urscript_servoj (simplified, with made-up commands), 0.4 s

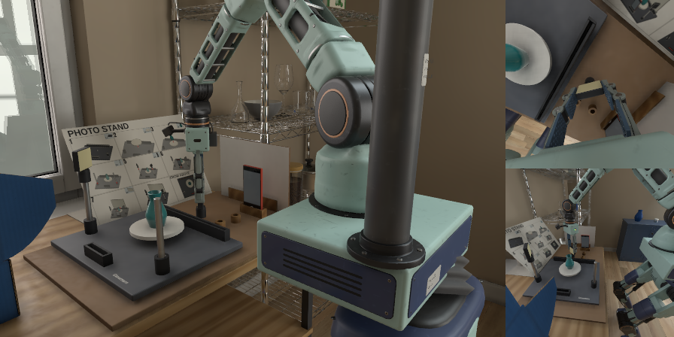R joints 23 44 13 93 -13 44 -51, 557 -122 840, 1 0 -100, 74 -67 1, 55. Torso joints 337. Base. Camera -255 569 1189, 64 -72 -26, -75 -66 -1
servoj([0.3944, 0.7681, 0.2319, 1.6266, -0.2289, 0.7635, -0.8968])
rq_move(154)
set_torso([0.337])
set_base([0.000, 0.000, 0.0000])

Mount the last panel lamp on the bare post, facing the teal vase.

servoj([0.2650, 0.5347, 0.1807, 1.8102, -0.1273, 0.8010, -0.5221])
rq_move(178)
